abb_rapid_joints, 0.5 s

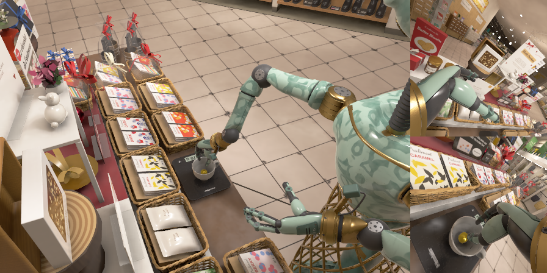R joints 100 57 29 94 39 48 -40, 408 -393 107, 13 7 -99, 44 -90 0, 14, tips 13 21 104, 13 58 105, 5 36 61. L joints 140 65 50 139 26 25 -1, 399 56 463, 22 -96 -14, -96 -24 17, 81, tips 13 10 103, 18 -89 104, 3 -89 105. Torso joints 742. Camera 635 415 1046, -20 -69 -70, -95 30 -2
T_ROB_R: MoveAbsJ [99.9,56.7,28.8,93.7,39.2,48.3,-39.6], vmax, fine, tool0;
T_ROB_R: g_MoveTo 13.5;
T_ROB_R: Set_thumb [12.8,20.8,104.2];
T_ROB_R: Set_index [12.6,58.0,104.7];
T_ROB_R: Set_middle [5.5,35.9,61.2];
T_ROB_L: MoveAbsJ [139.6,64.9,50.3,139.0,26.0,25.4,-0.8], vmax, fine, tool0;
T_ROB_L: g_MoveTo 80.6;
T_ROB_L: Set_thumb [12.7,10.3,103.3];
T_ROB_L: Set_index [17.8,-89.0,104.3];
T_ROB_L: Set_middle [3.4,-89.5,105.3];
Set_torso [742.5];

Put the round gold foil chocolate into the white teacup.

T_ROB_R: MoveAbsJ [106.2,64.8,27.7,99.6,33.2,48.2,-38.6], vmax, fine, tool0;
T_ROB_R: g_MoveTo 47.7;
T_ROB_R: Set_thumb [12.8,-4.2,104.3];
T_ROB_R: Set_index [12.6,82.5,104.8];
T_ROB_R: Set_middle [5.5,36.9,62.0];
T_ROB_L: MoveAbsJ [139.7,65.0,50.3,139.2,26.1,25.6,-0.8], vmax, fine, tool0;
